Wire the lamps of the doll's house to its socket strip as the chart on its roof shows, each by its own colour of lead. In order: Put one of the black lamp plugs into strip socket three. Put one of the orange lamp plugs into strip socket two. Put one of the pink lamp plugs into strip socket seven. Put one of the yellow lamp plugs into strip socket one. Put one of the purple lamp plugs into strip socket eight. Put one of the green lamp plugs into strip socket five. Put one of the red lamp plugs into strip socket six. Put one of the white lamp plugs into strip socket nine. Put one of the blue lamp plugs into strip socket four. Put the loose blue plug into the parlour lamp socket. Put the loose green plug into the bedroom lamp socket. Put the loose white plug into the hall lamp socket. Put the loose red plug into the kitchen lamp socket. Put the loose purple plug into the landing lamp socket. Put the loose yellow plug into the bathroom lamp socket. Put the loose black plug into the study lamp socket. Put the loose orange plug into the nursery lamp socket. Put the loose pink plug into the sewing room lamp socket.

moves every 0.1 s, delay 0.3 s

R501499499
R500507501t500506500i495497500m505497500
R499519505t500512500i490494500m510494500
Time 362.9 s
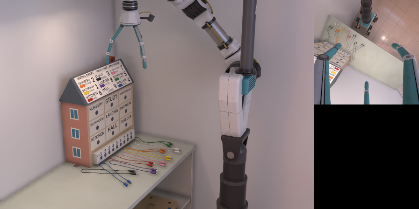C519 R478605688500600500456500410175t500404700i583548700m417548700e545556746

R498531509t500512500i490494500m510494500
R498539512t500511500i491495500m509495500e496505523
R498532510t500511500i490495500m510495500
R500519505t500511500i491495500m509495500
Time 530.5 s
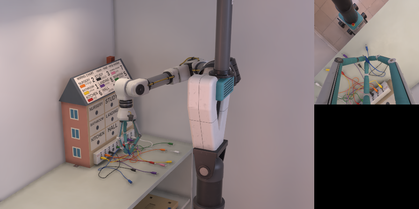C519 R471714714502599488401503515008t500490698i509506699m491505699e550633765

R505496526522456502500t500502500
R505499526526456502500
R505503525529457502500e509502501
R505506525531457503500e515505501
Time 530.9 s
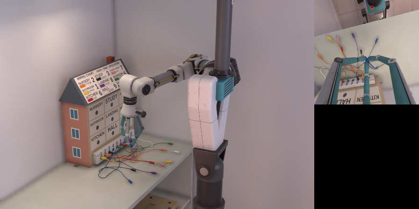C519 R472711725496600507408499461008t500490698i509506699m491505699e553630766

R505509526532458504500e523506502
R505512526532458505500m515497495e532508502
R504515525530459506500e542508502
R504516525528459507500e550503501
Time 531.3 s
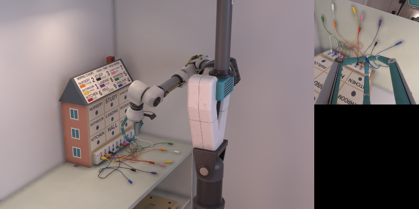C519 R473712737483592536440519422008t500490699i509506699m491505699e556631766

R503517525525460506500
R502519525523461503500
R499520524522462500500
R497521523521463496500
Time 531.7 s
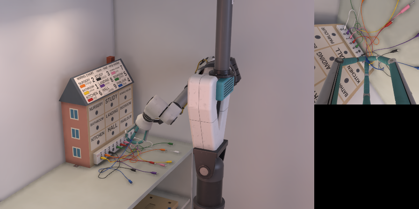C519 R472716748455574550480546414008t500490699i509506699m491505699e568633767

R496522522523465493500
R494523521525468491500
R491527521528472491500
R487530521529476492500
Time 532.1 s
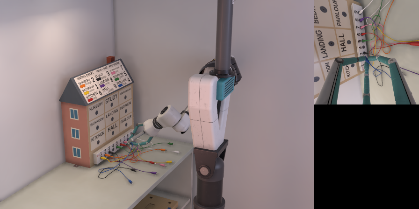C519 R471723756434562542519568429008t500490699i509506699m491505699e582631766

R483533521522484495500
R480531519513491498500
R480523516
R483515511
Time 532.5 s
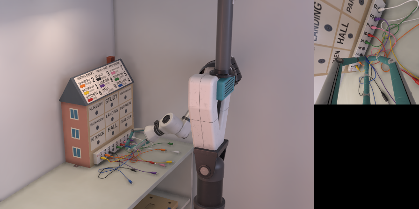C519 R468732763428557539544581462008t500490699i509506699m491505699e581633766

R488506506
R493502502
hold
Rt500502500
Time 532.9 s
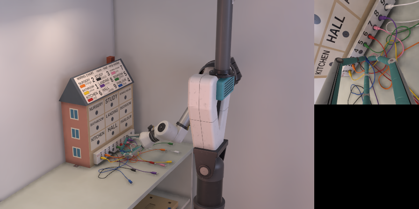C519 R460742770426554539548584475008t500490699i509506699m491505699e573638765

R500498499
hold
hold
hold
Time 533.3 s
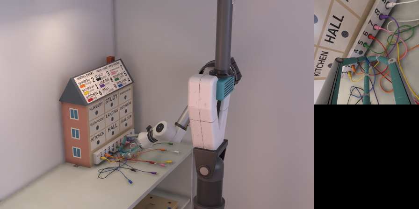C519 R459742771426554539548584474008t500490699i509506699m491505699e572639765

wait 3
R496497501499499498500t500507497i478493491m523493491
R491496504498497497500t500509496i476492490m525492489
R489495505i475492490m526492489
R490496505500499498500i476492490m525493490
R491497503500500499500t500507498i477493491m524493490
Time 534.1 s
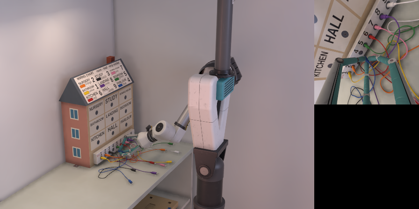C519 R458742771426555539549583474007t500491698i509506699m491505699e571639765

R491498502t500506498
R492498502
R493497503i476492490
R494496503i477492490m524493490
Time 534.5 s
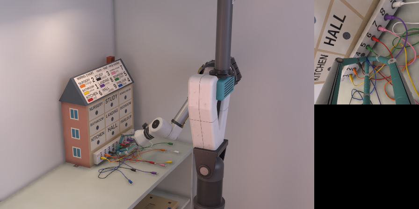C519 R454741773427557537551582474007t500491698i509506699m491506699e570638766

R494497502
R497498500t500505499
R500498499t500511496i480487491m520487491
hold
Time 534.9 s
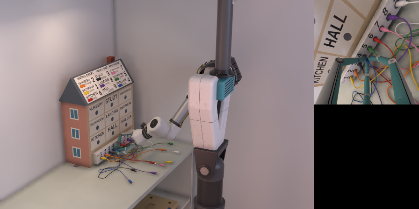C519 R452741774427558537551582474007t500492697i508507699m492506699e569638766

Ri480487491m521487491
hold
hold
R501499498t500509496i482489492m519490492
R502500497501501501500t500503499i491494496m509495496
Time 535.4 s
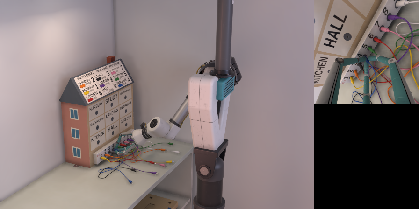C519 R452741774427558537551582474006t500492697i509505699m491504699e568638765

R505501496502502503500t500495502i501500500m499502500
R507501494502502503500t500493502i504503501m495504501
R507501495501502503500t500493502i505504501
R504499496m496503500
Rt500499500i501501500m499501500
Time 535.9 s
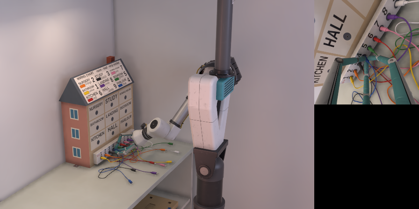C519 R453742774427556538550583474009t500490698i510505699m490504699e568639765

hold
hold
R501499498t500506500i495497500m505497500
hold
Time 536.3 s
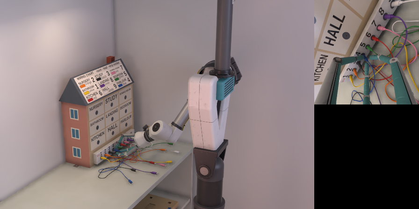C519 R454742773426554540547584474020t500483700i514508700m486508700e569640765

Rt500505500i496497500m505497500
Rt500500499i495497500m505497500
R500499499m505497500
R499498500i499500500m505497500
R498497500t500508498i493496497m507497497
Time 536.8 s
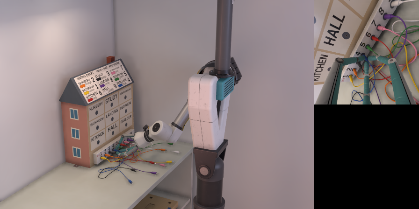C519 R454742773426554540547584474010t500488700i509505700m491505700e569640765

R496496501t500514496i486492493m513493493
Rt500516494i479488489m520488489
Ri478487489m521486489
Rt500514495i479487490m520487490
